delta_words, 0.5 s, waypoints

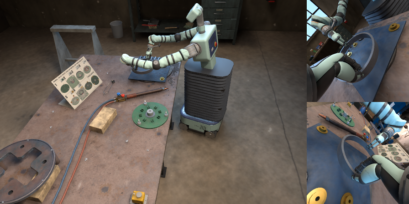R -124 1247 2028, 0 100 0, -58 0 -81, 0, tips 13 34 104, 17 46 106, 6 46 106. L -255 1247 1846, 0 100 1, -58 1 -81, 0, tips 13 -35 104, 18 -47 105, 4 -48 105. Base. Camera 1361, -4 67 74, 100 7 0

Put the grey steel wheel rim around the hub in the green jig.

R up 20 away 1 tipaway 0t504531482i499477487m499487493 L up 21t504472484i498522488m500510494 B500500500
